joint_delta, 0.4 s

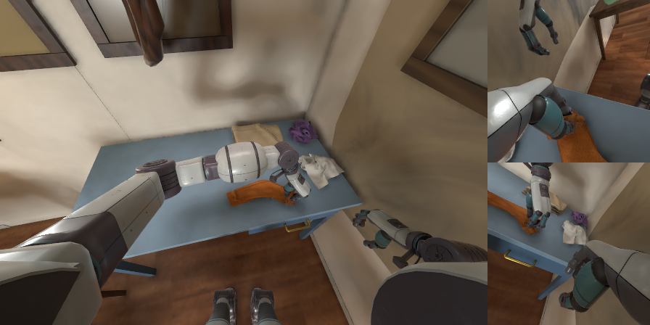R joints -32 17 38 139 45 -73 -13, 270 -446 902, 0 1 -100, 100 3 0, 46, tips 21 25 153, 30 91 155, 6 91 155. L joints 59 11 -82 92 73 -68 -43, 447 -219 839, 6 12 -99, 45 88 14, 1, tips 21 -43 154, 30 -64 155, 6 -64 155. Torso joints 568. Base. Head 0 52. Camera 103 0 1541, 61 0 -79, 0 -100 0

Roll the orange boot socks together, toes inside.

R499500498499498499500501t500501500i500500500m500500500 L441533570486587534384499t502478493i499514495m500505497 T501 B500500500 E501500
